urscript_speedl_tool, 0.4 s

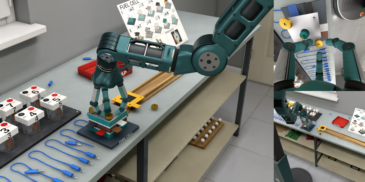R -88 627 1037, 1 100 -4, 26 -4 -96, 40, tips 0 -28 152, 25 14 152, -24 14 152. Base. Camera 744, 0 48 88, 100 0 0

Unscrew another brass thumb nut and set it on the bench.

speedl(in_tool([0.001, -0.003, -0.002, 0.00, -0.09, 2.10]), a=5)
rq_move(186)
set_thumb([0.000, -0.003, 0.001])
set_index([0.000, 0.000, 0.000])
set_middle([0.000, 0.000, 0.000])
set_base([0.000, 0.000, 0.000])
